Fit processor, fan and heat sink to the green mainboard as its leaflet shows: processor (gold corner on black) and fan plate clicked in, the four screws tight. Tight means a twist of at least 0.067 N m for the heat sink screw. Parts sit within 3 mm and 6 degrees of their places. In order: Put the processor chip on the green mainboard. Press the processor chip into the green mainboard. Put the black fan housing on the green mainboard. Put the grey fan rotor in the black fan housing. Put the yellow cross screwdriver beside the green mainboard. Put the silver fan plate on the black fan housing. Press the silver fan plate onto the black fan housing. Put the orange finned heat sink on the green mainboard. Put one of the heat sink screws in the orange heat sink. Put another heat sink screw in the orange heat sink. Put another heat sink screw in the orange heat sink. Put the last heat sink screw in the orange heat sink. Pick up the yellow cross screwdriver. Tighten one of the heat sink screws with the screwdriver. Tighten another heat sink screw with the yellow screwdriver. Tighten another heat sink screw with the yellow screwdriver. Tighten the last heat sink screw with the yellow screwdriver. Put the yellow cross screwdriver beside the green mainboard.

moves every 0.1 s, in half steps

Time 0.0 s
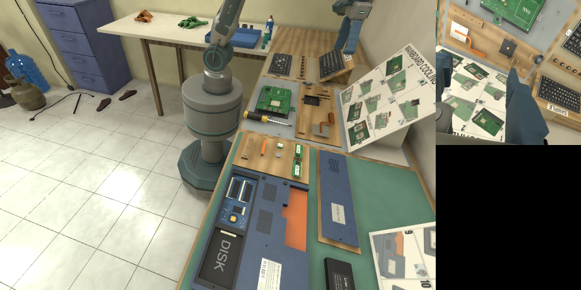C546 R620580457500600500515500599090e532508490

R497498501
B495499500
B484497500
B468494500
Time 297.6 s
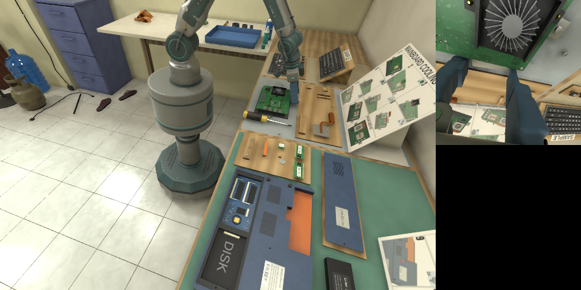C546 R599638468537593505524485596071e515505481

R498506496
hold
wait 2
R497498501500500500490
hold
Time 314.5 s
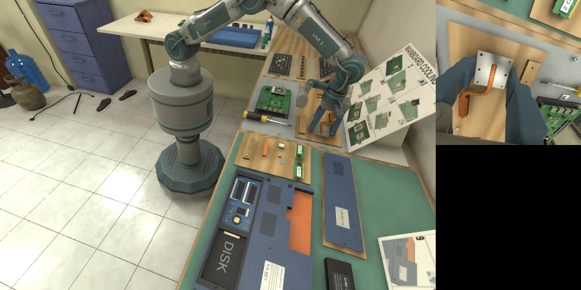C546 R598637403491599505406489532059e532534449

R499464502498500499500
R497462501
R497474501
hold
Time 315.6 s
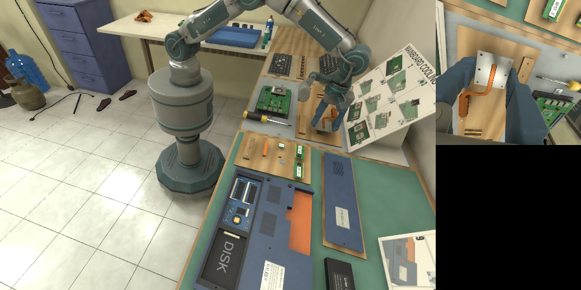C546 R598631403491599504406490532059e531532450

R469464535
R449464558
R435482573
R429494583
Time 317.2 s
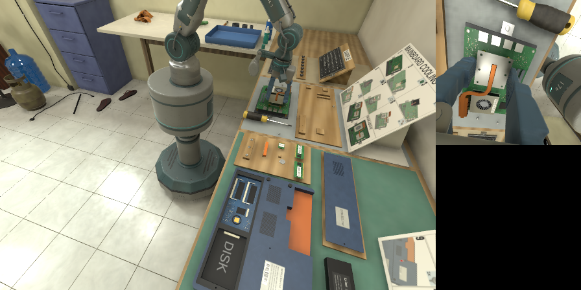C546 R561630446492600505405491531059e504501474

hold
hold
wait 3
R500502500500502500500
R501508498498502499500
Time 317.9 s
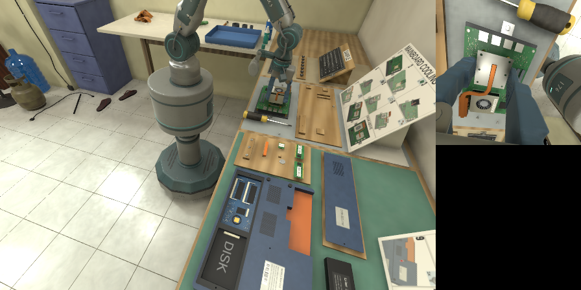C546 R561630446492600505405491531059e504501474

R501510498498502499500
R499508502
hold
R499500502
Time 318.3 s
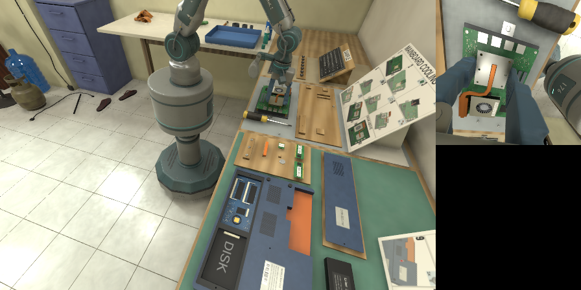C546 R561632445492600504406491532059e505502474

hold
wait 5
R498500503
R498502503
R498504503
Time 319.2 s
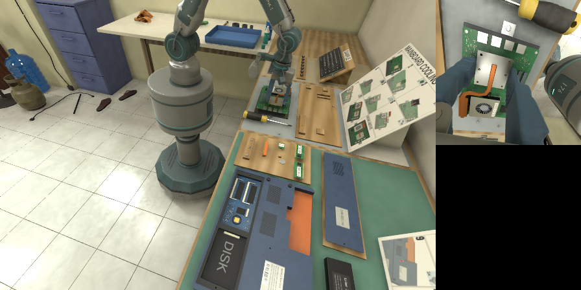C546 R561633445492600504406491532059e505502474

R499504502
hold
hold
hold
R499498502500500500510
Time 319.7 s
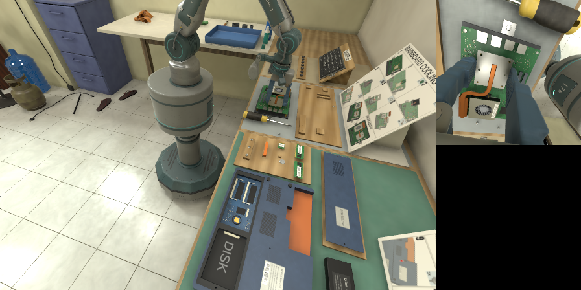C546 R561633445492600504406491532059e506502474

R499498502500500500505
hold
hold
hold
hold
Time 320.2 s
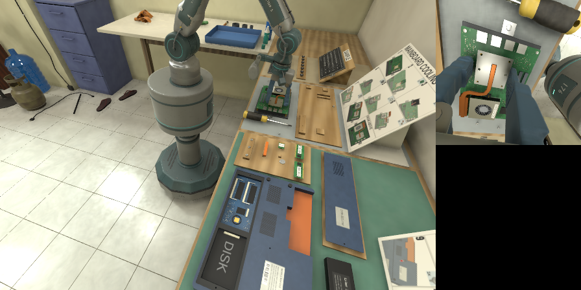C546 R561634445492600504406491532064e506502473

R497488501
R496480502
R495472501
R496474502
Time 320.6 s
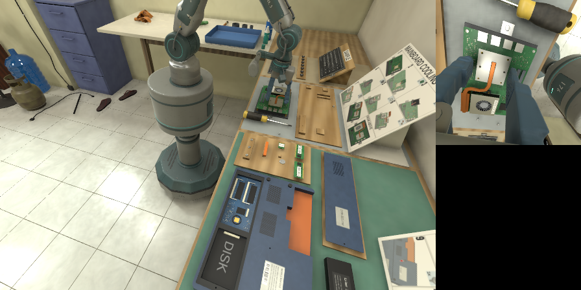C546 R561630445492600504406491532064e504501474

R497482501
hold
R499496502
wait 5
R499496502
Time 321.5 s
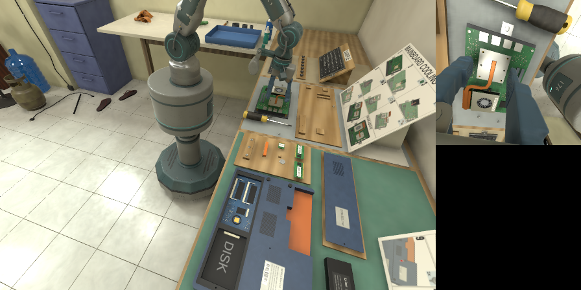C546 R561628446492600504406491532064e503500475

R499488502e503490499
R499474502e503478499
R497462501e503464499
R497452501e500458500
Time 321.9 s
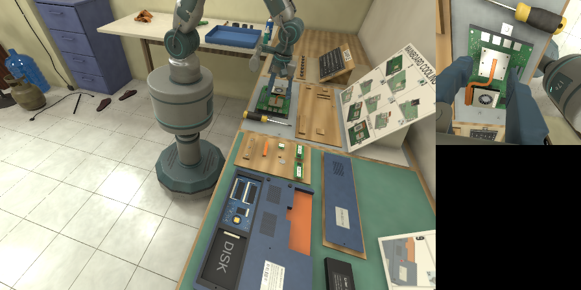C546 R561624446492600504406491532064e503496475

R499442502e496454502
R499446502e499456502
R499452502e503458499
R497456501e504458498
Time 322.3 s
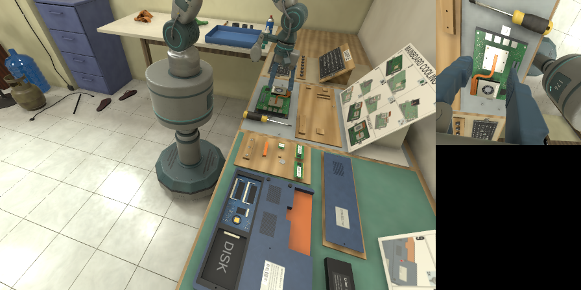C546 R561614446492600504406491532064e502487475

R499454502e503456499
R498452503e503456499
R499452502e503456499
R497454501e504458498
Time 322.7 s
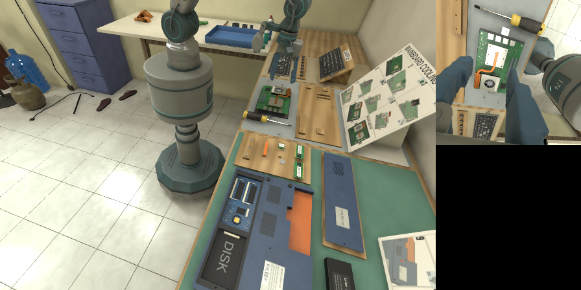C546 R561605446492600504406491532064e502478476

R497454501e504458498
R499454502e503456499
R499454502e503456499
R499456502e504458498
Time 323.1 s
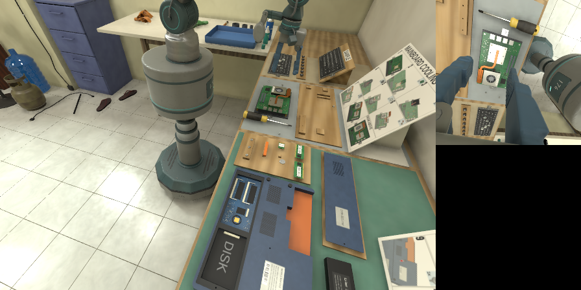C546 R561596445492600504406491532064e502469476

R496456502e503458499
R499456502e503458499
R499454502e503458499
R499454502e504458498
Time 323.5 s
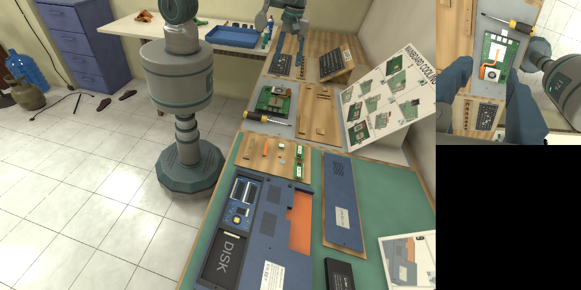C546 R561588445492600504406491532064e502461475

R497460501e507458497
R496472502e510466495
R499486502
hold
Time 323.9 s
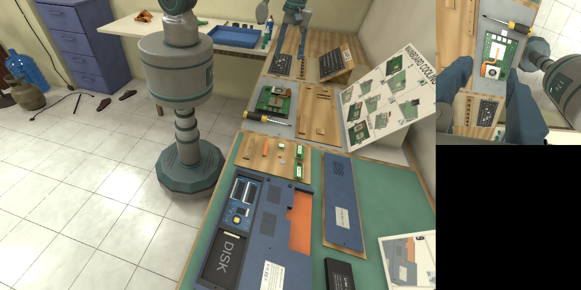C546 R561582445492600504406491532064e503454475

hold
hold
hold
hold
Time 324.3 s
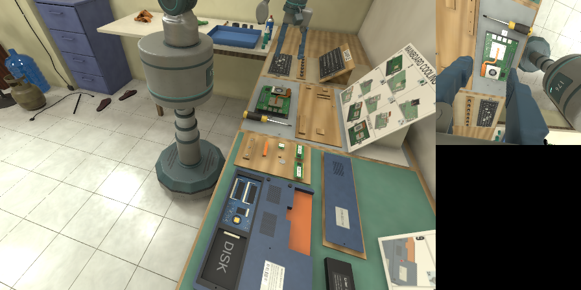C546 R561582445492600504406491532064e503454475

R505514515491490504460
R513534529480480506460
R526556546466468510460
R534568556457462509500
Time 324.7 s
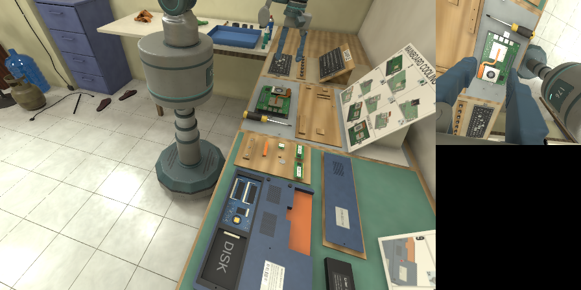C546 R563589450488599491403490522048e509456479

R538574561451456508468
R539574563450454505500
R540574562450454502500
R542574563450454498500
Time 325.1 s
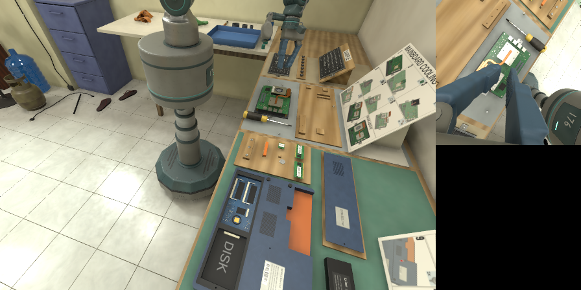C546 R571604461491589456401488495016e526466493

R543576561450454493500
R543574564452452490500
R544572562452452487500
R544568562455454485500
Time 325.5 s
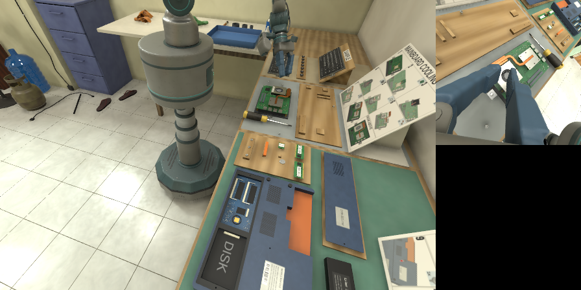C546 R581619474514569429406486468016e542484513

R541562555461458483500
R535552547465464484500
R524538533473472486500
R514526523483482490500
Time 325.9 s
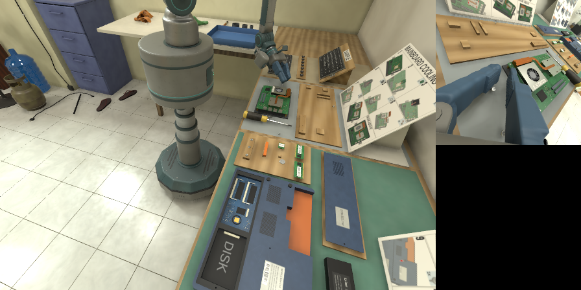C546 R588630484539548422416485449016e550505530

R508510510492490493500
R502502501
hold
hold
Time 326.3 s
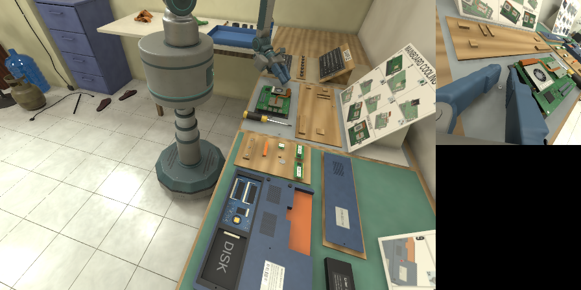C546 R589632486544545422418485445016e551509532

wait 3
R496498495
R497498493
hold
hold
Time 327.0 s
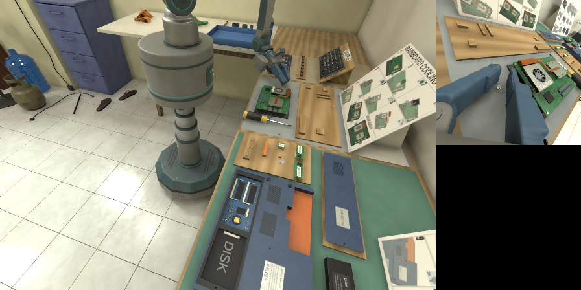C546 R589632485544545422417485445016e551509532

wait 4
R499504502500498500500
R501510505498498499500
R501512505
R499510502
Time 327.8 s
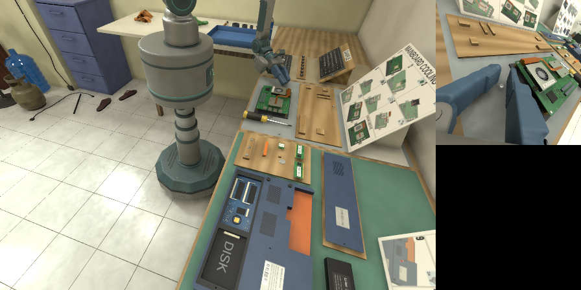C546 R590634486544544422418485445016e551511533

R498504499
hold
hold
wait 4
R498500499500500500497
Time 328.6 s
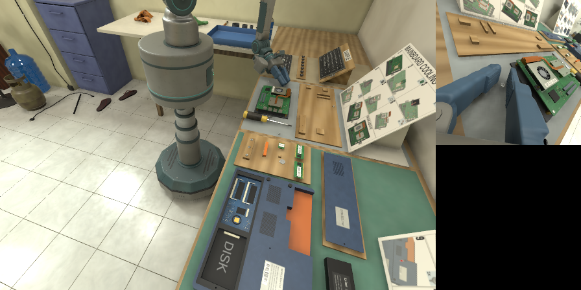C546 R590635486545544422418485445016e551512533

R498504499
R497506498503498499500
R497506498
hold
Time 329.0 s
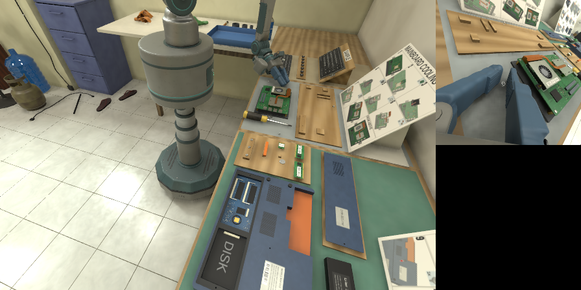C546 R590636486545545423418486444013e552513533

R498500499
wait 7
R498498499
R498500499
hold
hold
hold
hold
hold
R498500499500500500494
hold
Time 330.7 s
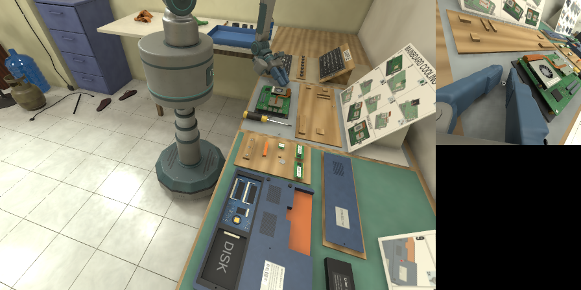C546 R590636486545544423418486444013e552514533

hold
hold
hold
R498500499502500501497
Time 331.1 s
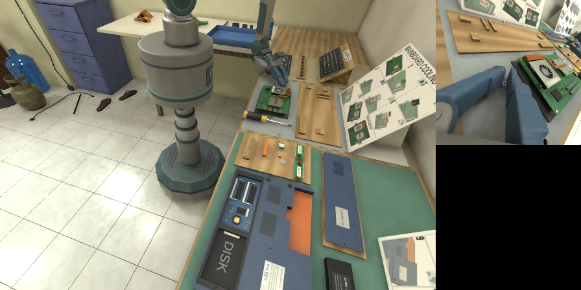C546 R590636486545544422418486444008e552514533

hold
hold
R498488499
R497474498
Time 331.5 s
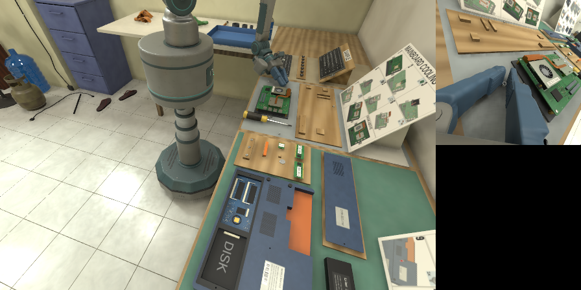C546 R590636486545545423418485444007e552513533

R497448493501502498500
R491432483500506500500
R483440447500516500500
R468462410500528500500
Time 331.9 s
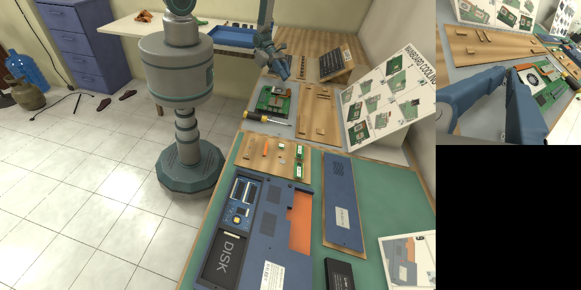C546 R588625482542545421416486448007e549502529

R462484386500536500500
R461492383498540499500
R458498384498540499500
R457500385500538500500
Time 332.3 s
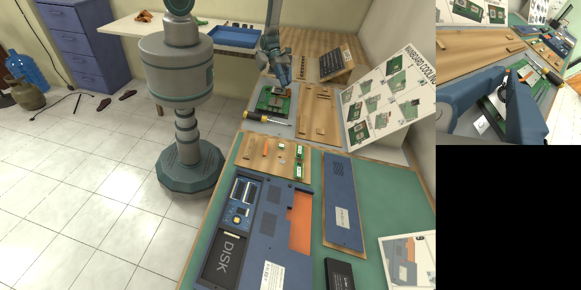C546 R581624460520545413405486471007e553501513

R457498385500538500500
R460498389500538500500
R464500401500534500500
R469502416500528500500
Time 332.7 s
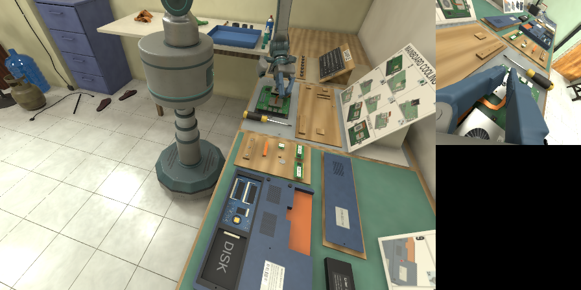C546 R573624438497545411401486496007e554502496

R477508442498520499500
R485512467498512499500
R493510489
hold
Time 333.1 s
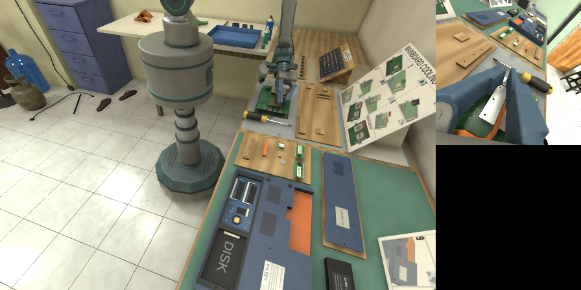C546 R570626429489545411401486506007e555505489

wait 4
R499498502
hold
R499498502
hold
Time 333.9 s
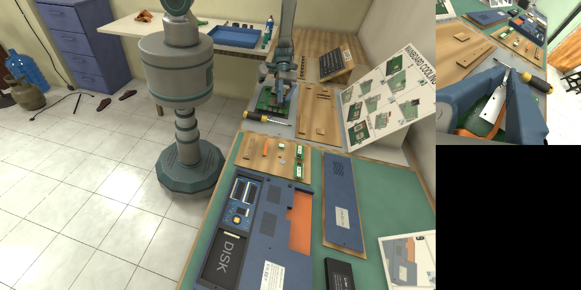C546 R570626430489545411401486505007e556505489

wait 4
R500502500
R503506499
R502506501
R500502500
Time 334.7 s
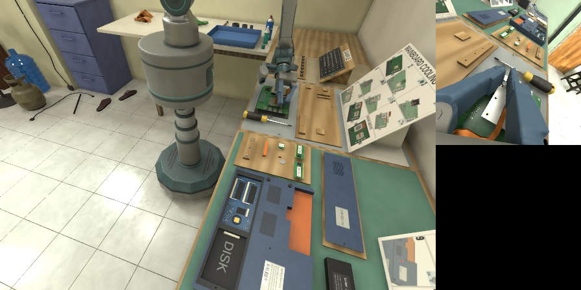C546 R571627430489545411401486505007e556506489

hold
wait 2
R497500501
R497502501
R497504501
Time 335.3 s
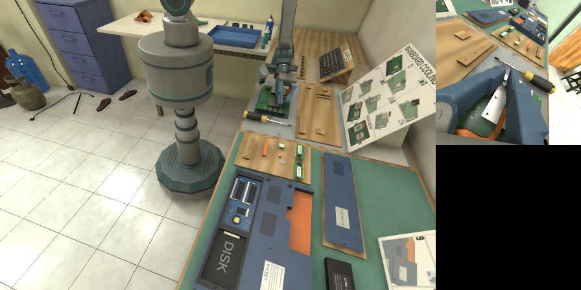C546 R571628430489545411401486505007e556507489

R498504499
hold
hold
R498500499502502501505
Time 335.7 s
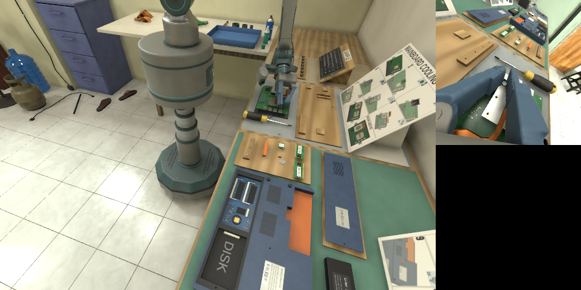C546 R571629430489545411401486505007e557507489

hold
R497500501500500500500
hold
hold
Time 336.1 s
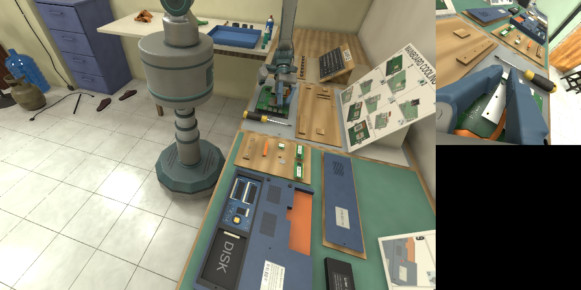C546 R571629430488545411401486506012e557508489

R500496500
hold
hold
hold
R496492500
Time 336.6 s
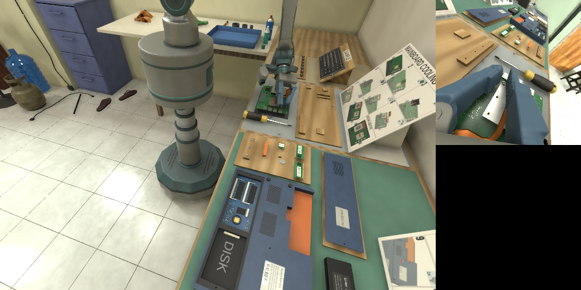C546 R571629430488545411401486506012e557507489

R495488501
R496482500
R496480500
R498484499
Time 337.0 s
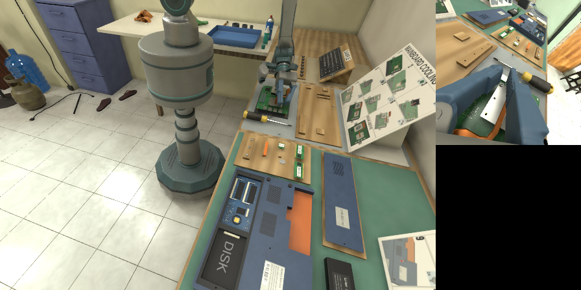C546 R570626430488545411401486506012e556505489

R497492501
hold
hold
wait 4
R502504497
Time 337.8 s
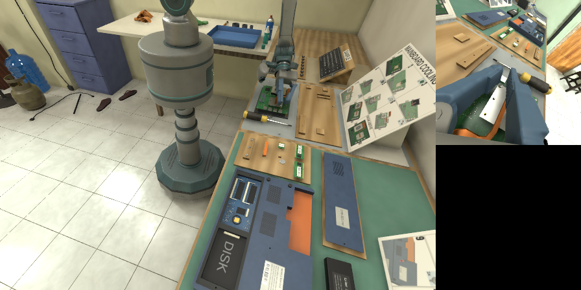C546 R570625430488545411401486506012e555504489

R503510495
R502512497
R500508500
R497504501
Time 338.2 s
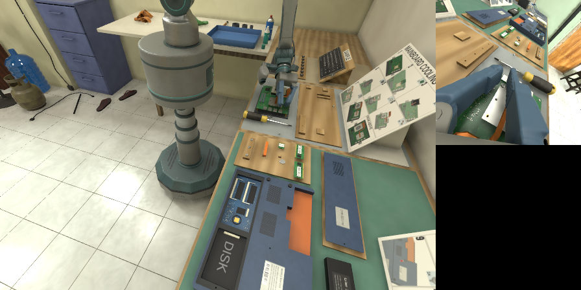C546 R571628429488545411401486506012e556506488

R495500501
R492498502
R492498502
hold
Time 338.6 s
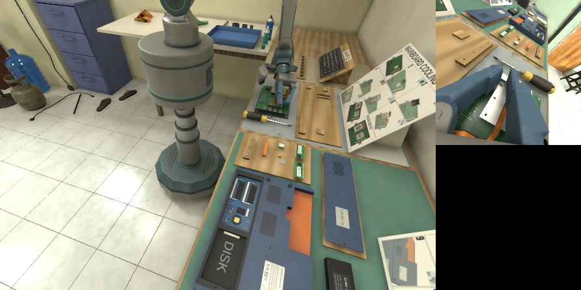C546 R570628429488545411401486506012e556507489

R497498501
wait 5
R500494500
R500490500
R500482500
